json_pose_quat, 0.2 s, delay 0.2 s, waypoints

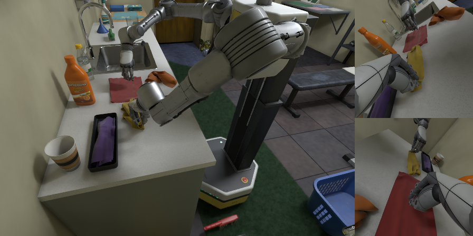R 618 -246 975, 0 1 -100, 30 96 1, 0, tips 18 46 133, 25 58 136, 7 58 135, -11 55 132. L 606 130 963, 1 -1 -100, -40 92 -1, 0, tips 18 -48 133, 25 -62 135, 6 -60 135, -12 -55 131. Base. Camera 641 734 1505, -23 -72 -66, -96 28 3
{"right": {"position": [0.618, -0.246, 0.975], "rotation": [0.002, -0.150, -0.989, -0.007], "gripper": 0.000, "thumb": [0.018, 0.046, 0.133], "index": [0.025, 0.058, 0.136], "middle": [0.007, 0.058, 0.135], "ring": [-0.011, 0.055, 0.132]}, "left": {"position": [0.606, 0.130, 0.963], "rotation": [0.004, -0.205, 0.979, -0.007], "gripper": 0.000, "thumb": [0.018, -0.048, 0.133], "index": [0.025, -0.062, 0.135], "middle": [0.006, -0.060, 0.135], "ring": [-0.012, -0.055, 0.131]}, "base": [0.000, 0.000, 0.000]}

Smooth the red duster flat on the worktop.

{"right": {"position": [0.628, -0.176, 0.975], "rotation": [-0.001, -0.152, -0.988, -0.008], "thumb": [0.018, 0.051, 0.132], "index": [0.024, 0.054, 0.134], "middle": [0.007, 0.057, 0.134]}, "left": {"position": [0.606, 0.131, 0.962], "rotation": [0.005, -0.206, 0.978, -0.010], "thumb": [0.019, -0.059, 0.128], "index": [0.023, -0.052, 0.132], "middle": [0.006, -0.057, 0.133], "ring": [-0.012, -0.056, 0.131]}}
